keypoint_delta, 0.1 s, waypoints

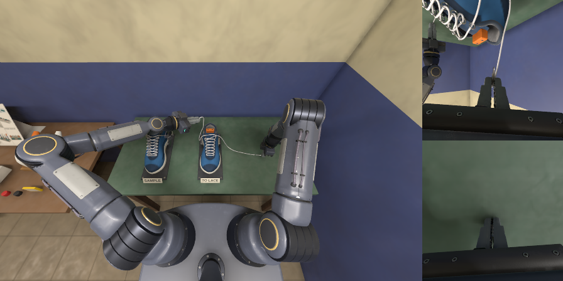R 337 786 455, 0 100 0, -14 0 -99, 3. L -74 533 520, 75 39 54, -56 -9 83, 4. Base. Head 0 54. Camera 802, 0 81 59, 100 0 0

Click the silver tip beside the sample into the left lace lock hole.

R500502500503500516498500483 L527560494512434510509431519 B500500501 E498500
